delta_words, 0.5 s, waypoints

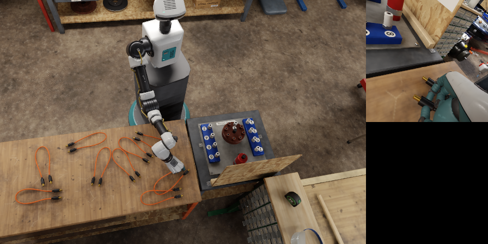R 121 1526 482, 10 98 14, 77 1 -63, 2, tips 19 35 105, 18 59 108, 6 43 69, -10 40 62, -21 40 56. Base. Camera 2387, 9 89 45, 100 -10 0

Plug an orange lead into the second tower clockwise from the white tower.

R left 14 up 37 tipnear 7 cw 2 tipleft 16 close 2t503528478i508470474m500500495r500501495l500501497 B500500500
